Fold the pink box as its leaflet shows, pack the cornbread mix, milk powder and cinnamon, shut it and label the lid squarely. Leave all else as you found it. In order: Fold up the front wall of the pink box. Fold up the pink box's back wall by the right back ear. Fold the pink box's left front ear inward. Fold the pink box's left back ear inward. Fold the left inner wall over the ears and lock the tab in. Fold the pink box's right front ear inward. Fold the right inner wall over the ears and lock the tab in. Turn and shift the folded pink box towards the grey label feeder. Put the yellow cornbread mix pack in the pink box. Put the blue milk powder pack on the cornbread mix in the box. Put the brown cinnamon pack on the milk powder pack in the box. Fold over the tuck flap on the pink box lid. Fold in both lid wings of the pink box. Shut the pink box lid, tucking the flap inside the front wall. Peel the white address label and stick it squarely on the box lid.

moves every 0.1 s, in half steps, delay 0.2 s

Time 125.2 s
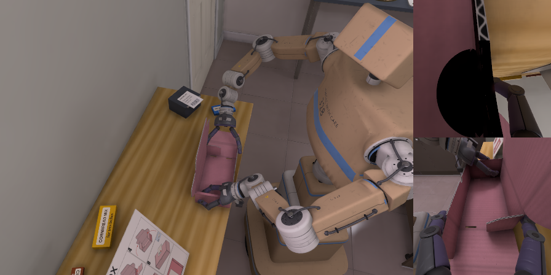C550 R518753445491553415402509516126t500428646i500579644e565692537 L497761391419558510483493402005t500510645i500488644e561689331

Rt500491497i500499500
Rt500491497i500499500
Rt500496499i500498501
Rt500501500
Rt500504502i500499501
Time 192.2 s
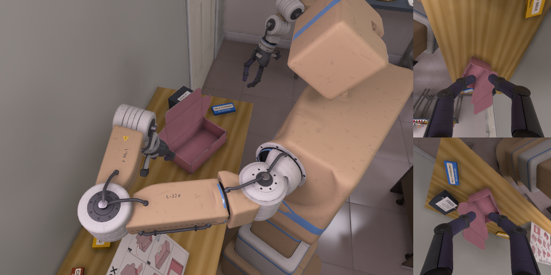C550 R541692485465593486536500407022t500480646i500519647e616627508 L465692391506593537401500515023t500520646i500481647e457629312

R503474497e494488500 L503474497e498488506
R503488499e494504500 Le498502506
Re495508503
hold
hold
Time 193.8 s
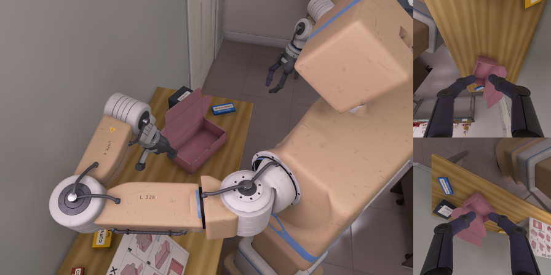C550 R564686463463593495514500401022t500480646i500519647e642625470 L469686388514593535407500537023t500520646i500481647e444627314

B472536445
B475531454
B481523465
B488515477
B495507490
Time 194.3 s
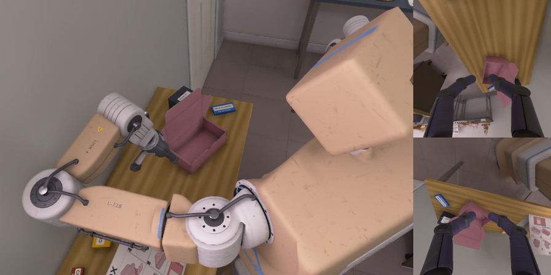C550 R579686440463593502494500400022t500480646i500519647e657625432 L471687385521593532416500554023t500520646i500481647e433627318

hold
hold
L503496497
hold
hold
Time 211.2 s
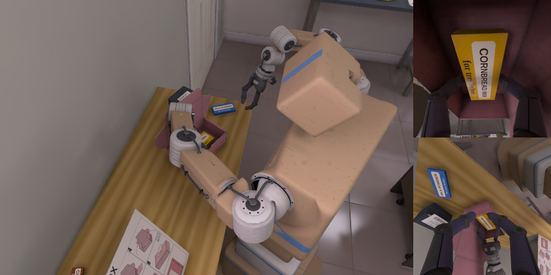C550 R542724483465593486536500407022t500480646i500519647e615667508 L491762455525593528424501564056t500536646i500463647e488677385

hold
L502498494502500501500
hold
L502496494
R499502502 Lt500496500i500507499
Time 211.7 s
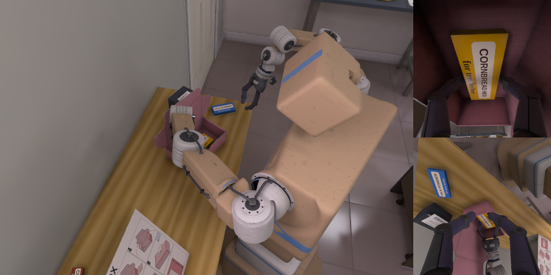C550 R542724483465593486536500407022t500480646i500519647e615667508 L491763456524593529423500564056t500536646i500463647e488677385

R491524528500502500500e506496500 Lt500499500i500502500
R483548558500506500500e508488501 L502494494t500501500i500499500
R479554575500506500500e500492500 L500476494t500503500i500496500
R477546581502506501500e485504499 L499456491t500504500i500496500
R472532585502508501500e473504498 L500442487
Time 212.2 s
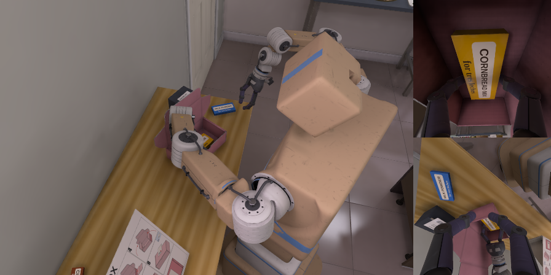C550 R539732492465593487534499406022t500480646i500519647e615666508 L491762455524593529423500564058t500538646i500463647e486676384

R469520589502508501500 L504436480i500497500
R465510592502508501500 L507432473i500497500
R468502584504506501500 L502434467t500502499i500497499
R480498554504504501500 L481446449
L459460434501500498500i500500499
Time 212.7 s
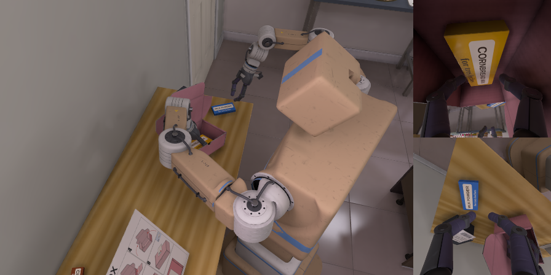C550 R530739516465593488528499404022t500480646i500519647e604666507 L491747452524593529423499564065t500541646i500459647e476667377

L445468423i500501500
L444474422501502496500t500499500
L443474424501502496500
R501498498 L439472423501500496500
L440474421
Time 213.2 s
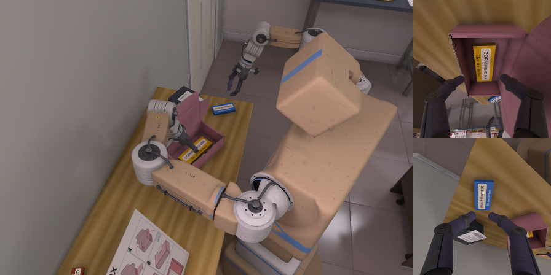C550 R529739521464593490527500404022t500480646i500519647e603665506 L479737434525592531423499564066t500542646i500459646e463663357

L442474422501500498500
L442474422503500499500
L446474427e490480442
L467484453501502498500
hold
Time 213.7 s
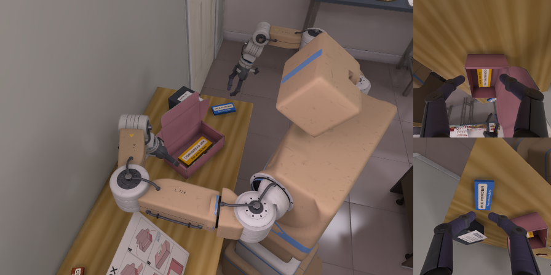C550 R529739521464593490527500404022t500480646i500519647e603665506 L462730414526591533423499564065t500541646i500459646e457659337

hold
hold
hold
hold
R501496496 L501498496
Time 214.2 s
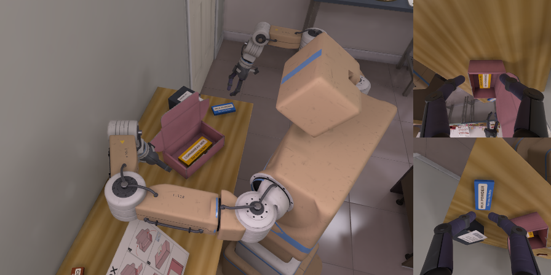C550 R529739521464593490527500404022t500480646i500519647e603665506 L459729410527591532424500565065t500541646i500459646e456659336

L502500494
hold
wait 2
R501498496t500480500i500520500
Rt500477500i500524500
hold
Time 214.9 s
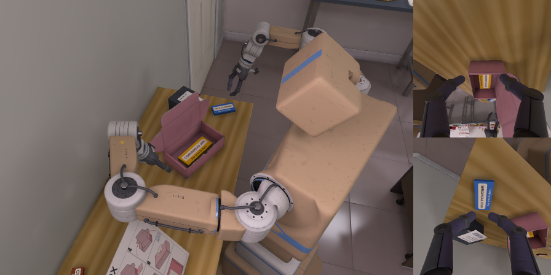C550 R529739521464593490527500404023t500480646i500519647e603665506 L459730410527591532424500565065t500541646i500459646e456659335

Ri500511499
hold
R503496497t500499500
hold
hold
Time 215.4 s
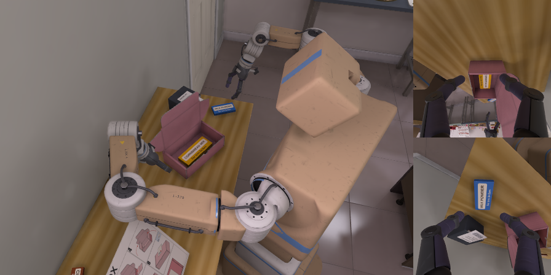C550 R529739521464593490527500404068t500457646i500542647e603665506 L459730410527591532424500565065t500541646i500459646e456659335

hold
R494526494
R489556490
R487568489
R486564491
R488554492
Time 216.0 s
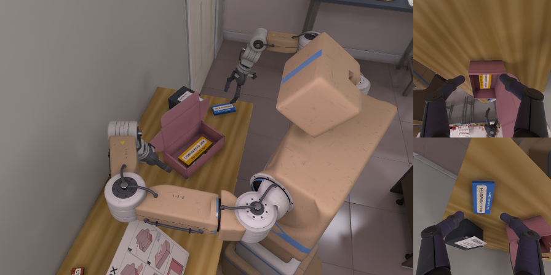C550 R526749520464593490527500404069t500457646i500543647e600671505 L459730410527591532424500565065t500541646i500459646e456659335

R490546492
R489542494
R491538495
R497522495
R499504497
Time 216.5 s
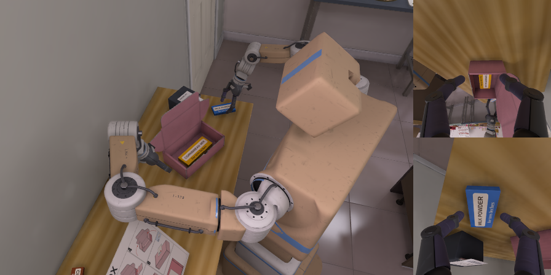C550 R523763519464593490527500404069t500457646i500543647e594678502 L459730410527591532424500565065t500541646i500459646e456659335

hold
R503496497
hold
Rt500505500i500495500
hold
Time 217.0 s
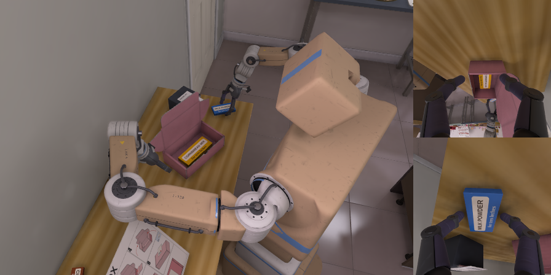C550 R522764519464593490527500404069t500457646i500543647e594679502 L459730410527591532424500565065t500541646i500459646e456659335

Rt500505500i500495500
Rt500505500i500495500
Rt500505500i500495500
Rt500505500i500495500
Rt500505500i500495500
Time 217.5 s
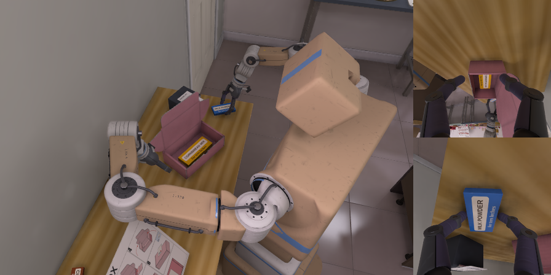C550 R522764519464593490527500404055t500465646i500536647e594679502 L459730410527591532424500565065t500541646i500459646e456659335

Rt500502499i500497499
Rt500505499i500492499
Rt500506498i500491498
hold
Ri500491499
Rt500506499
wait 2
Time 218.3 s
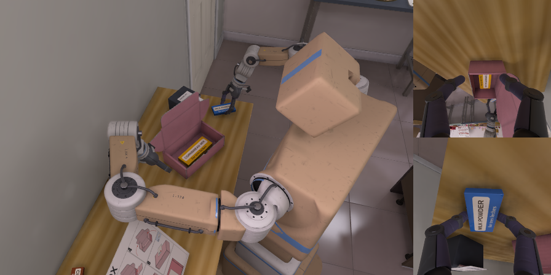C550 R522764519464593490527500404050t500467646i500534647e594679502 L459730410527591532424500565065t500541646i500459646e456659335

R501462496
R501428496
R503416499
R503414497
R504420493498498499500
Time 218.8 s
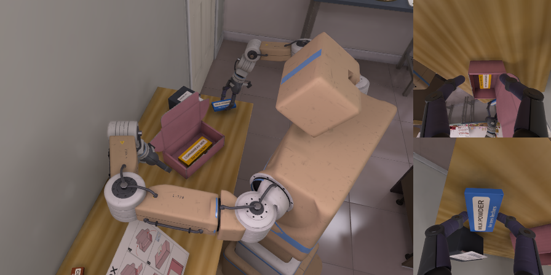C550 R522752519464593491527501404050t500467646i500534647e596673504 L459730410527591532424500565065t500541646i500459646e456659335

R508428484498496499500
R523450455500488500500
R538474424500480500500
R543492403498474499500e540500507
R535500394498472499500
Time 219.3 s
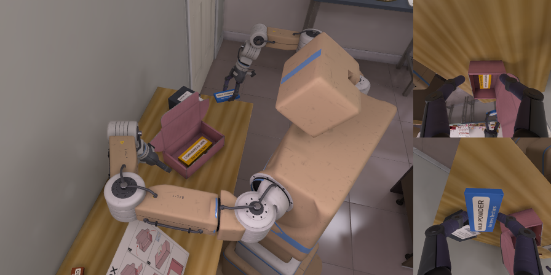C550 R527737510465593488534501406050t500467646i500534647e604666507 L459730410527591532424500565065t500541646i500459646e456659335

R511502396498472499500 L501498498
R485504400498470499500
R455504401498470499500
R432504406498472499500
R423504409500472500500
